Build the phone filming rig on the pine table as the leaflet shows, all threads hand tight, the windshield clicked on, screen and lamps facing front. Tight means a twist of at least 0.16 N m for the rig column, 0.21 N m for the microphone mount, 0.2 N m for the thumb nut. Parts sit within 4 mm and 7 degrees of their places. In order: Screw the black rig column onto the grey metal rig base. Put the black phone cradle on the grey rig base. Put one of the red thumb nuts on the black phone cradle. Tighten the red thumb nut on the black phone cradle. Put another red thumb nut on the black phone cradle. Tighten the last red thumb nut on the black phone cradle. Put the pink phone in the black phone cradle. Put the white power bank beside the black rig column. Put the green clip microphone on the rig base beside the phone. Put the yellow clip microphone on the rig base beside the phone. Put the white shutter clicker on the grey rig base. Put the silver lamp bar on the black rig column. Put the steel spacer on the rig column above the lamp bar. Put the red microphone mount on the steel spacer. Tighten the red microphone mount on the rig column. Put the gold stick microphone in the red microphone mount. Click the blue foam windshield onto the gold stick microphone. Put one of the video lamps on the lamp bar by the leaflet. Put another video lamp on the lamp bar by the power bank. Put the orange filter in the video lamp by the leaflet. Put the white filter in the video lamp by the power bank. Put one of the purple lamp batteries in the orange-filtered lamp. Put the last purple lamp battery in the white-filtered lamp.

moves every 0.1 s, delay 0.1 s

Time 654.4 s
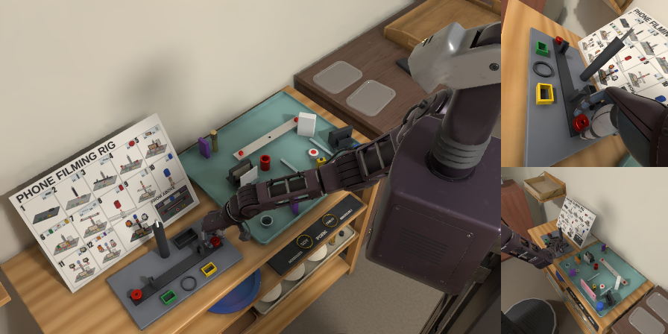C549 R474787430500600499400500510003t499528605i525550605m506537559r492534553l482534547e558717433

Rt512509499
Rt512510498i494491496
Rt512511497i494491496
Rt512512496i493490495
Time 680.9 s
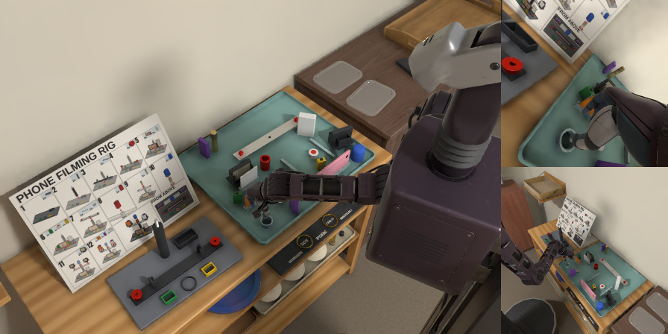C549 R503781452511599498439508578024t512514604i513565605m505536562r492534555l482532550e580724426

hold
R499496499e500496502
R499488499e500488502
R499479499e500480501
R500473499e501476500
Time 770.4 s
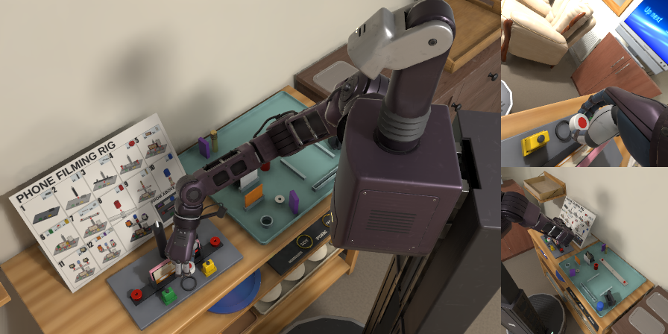C549 R459774403499600498477498403024t513520604i520556605m505557605r492536547l482535543e519711453

R499524498501493501500
R501514499
Rt503518495
hold
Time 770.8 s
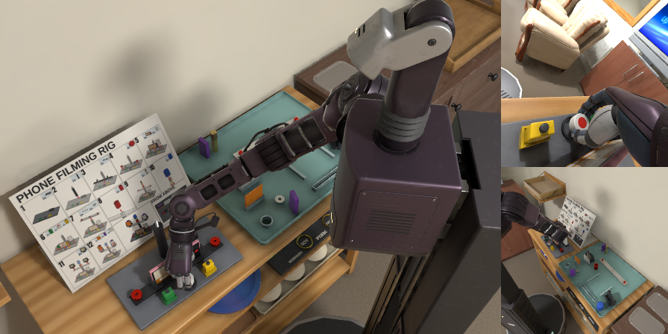C549 R458784402499600498490498401024t513520604i520556605m505557605r492536547l482535543e514712445

R500500499500500500500
hold
hold
hold
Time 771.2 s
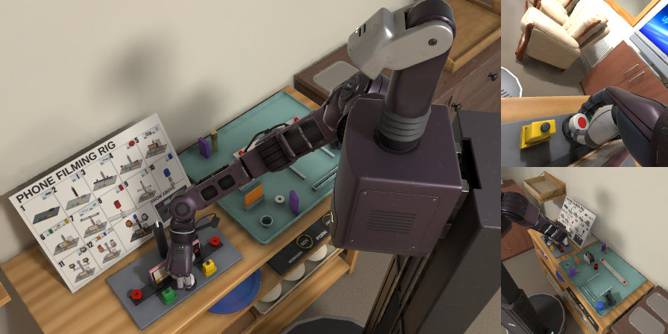C549 R458785402499600499490498401024t514520604i520556605m505557605r492536547l482535543e514712444

hold
R501501500
R501502500
R501504500
R500505499
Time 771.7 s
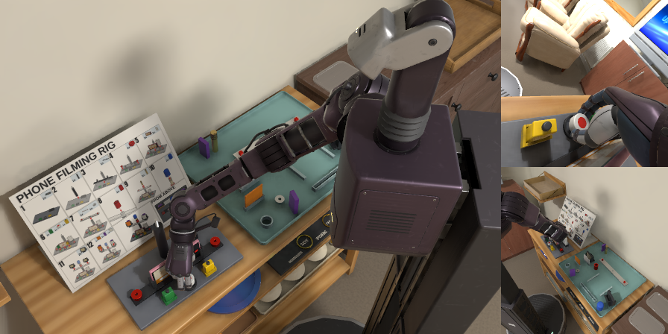C549 R458785402499600499489498401024t514520604i520556605m505557605r492536547l482535543e514712444

R500506499
R500506499
R501505499
R501504499
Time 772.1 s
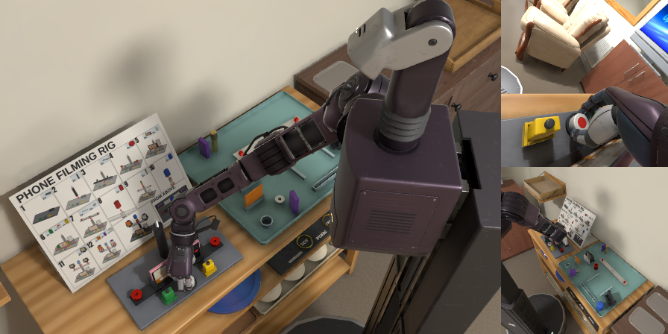C549 R458788402499600498489498401024t514520604i520556605m505557605r492536547l482535543e513712443

hold
R500500499
hold
hold
hold
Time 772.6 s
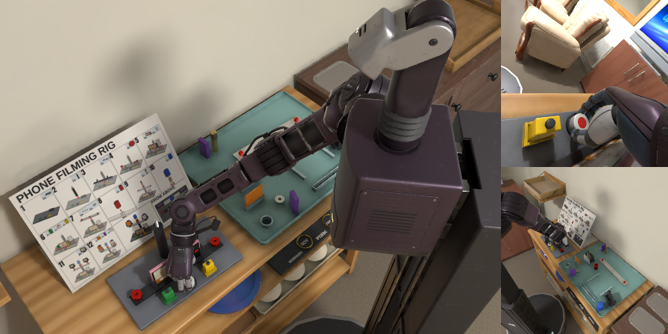C549 R458788402499600498489498401024t514520604i520556605m505557605r492536547l482535543e513713442

Rt501518495
hold
R501500499t500515496i499492498m500494498
Rt500506499i500497499m500498499
Rt500499500i500501500m500501500
Rt501497500i500503500m500503500
